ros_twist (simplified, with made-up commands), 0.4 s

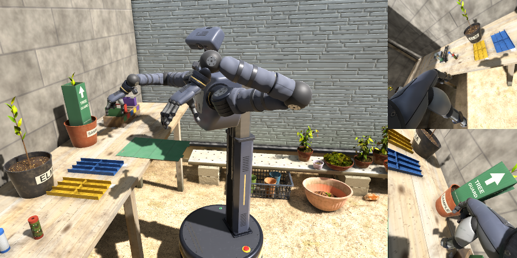R 534 -340 171, 16 -18 -97, 97 20 12, 47, tips 15 4 125, 15 89 126, 7 43 74, -10 41 65, -21 39 59. L 318 410 351, 0 0 -100, -100 0 0, 96, tips 15 12 123, 21 -106 124, 4 -106 125, -13 -107 122, -28 -104 102. Base. Camera 529 1264 688, -26 -88 -39, -95 30 -4

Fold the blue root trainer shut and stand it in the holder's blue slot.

right_twist: {linear: {x: 0.139, y: 0.234, z: -0.064}, angular: {x: -0.28, y: -0.08, z: 0.63}}
right_gripper: {position: 0.048}
right_thumb: {thumb_x: 0.000, thumb_y: 0.000, thumb_z: 0.000}
right_index: {index_x: 0.000, index_y: 0.000, index_z: 0.000}
right_middle: {middle_x: 0.000, middle_y: 0.000, middle_z: 0.000}
right_ring: {ring_x: 0.000, ring_y: -0.003, ring_z: 0.002}
right_little: {little_x: 0.000, little_y: 0.000, little_z: 0.000}
left_twist: {linear: {x: 0.000, y: 0.000, z: 0.000}, angular: {x: 0.00, y: 0.00, z: 0.00}}
left_gripper: {position: 0.096}
left_thumb: {thumb_x: 0.000, thumb_y: 0.000, thumb_z: 0.000}
left_index: {index_x: 0.000, index_y: 0.000, index_z: 0.000}
left_middle: {middle_x: 0.000, middle_y: 0.000, middle_z: 0.000}
left_ring: {ring_x: 0.000, ring_y: 0.000, ring_z: 0.000}
left_little: {little_x: 0.000, little_y: 0.000, little_z: 0.000}
cmd_vel: {linear: {x: 0.000, y: 0.000}, angular: {z: 0.000}}
